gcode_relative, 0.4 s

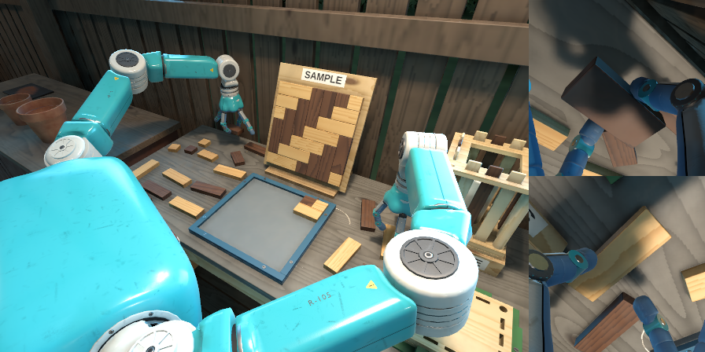R 596 -232 60, 0 0 -100, -50 86 0, 43, tips 0 -28 123, 96 0 108, 0 28 123, -96 0 108. L 558 415 71, 0 -1 -100, 97 25 0, 32, tips 0 22 124, 89 0 114, 0 -23 123, -90 0 113. Base. Camera 84 -448 588, 45 65 -60, 81 -59 -4

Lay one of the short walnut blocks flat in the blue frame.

T2 G91 G1 X-17.2 Y-63.2 Z35.4 A0.3 B-0.1 C-14.8 S17.1
T2 M100 (ring) -2.4 0.0 -2.2
